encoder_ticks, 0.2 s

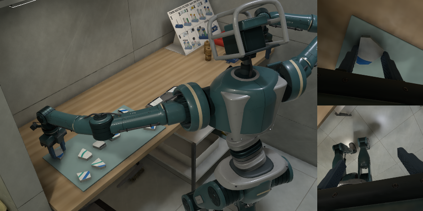R joints 147 65 -114 129 -55 99 -119, 293 -253 265, 0 0 -100, 0 -100 0, 110. L joints 68 83 -78 48 -86 81 3, 338 720 27, 0 0 -100, 62 -79 0, 48. Torso joints 364. Base. Camera -832 646 1033, 76 -27 -59, -37 -93 -6
3721,2792,749,3514,1424,3170,696,110,2819,2989,1166,2599,1074,2969,2085,48,364,0,0,2048

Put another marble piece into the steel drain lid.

3722,2793,749,3514,1424,3170,696,110,2834,2999,1175,2616,1060,2988,2094,40,364,0,0,2048
